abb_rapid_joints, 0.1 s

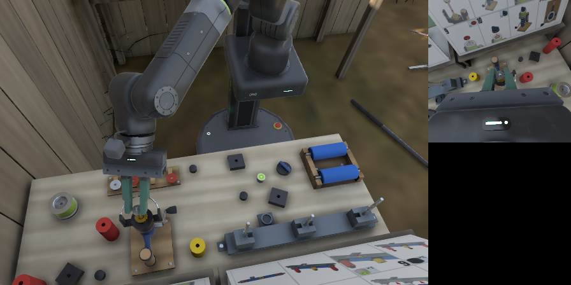R joints 38 44 64 29 37 137, 630 -438 188, 65 -15 -74, -22 -98 0, 19. Torso joints 469. Camera 868 -321 750, -55 9 -83, 14 99 1
MoveAbsJ [38.1,44.2,63.6,28.8,36.5,136.6], vmax, fine, tool0;
g_MoveTo 19.4;
Set_torso [469.2];

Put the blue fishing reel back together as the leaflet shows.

MoveAbsJ [38.1,44.3,63.8,29.1,36.2,136.3], vmax, fine, tool0;
g_MoveTo 11.3;
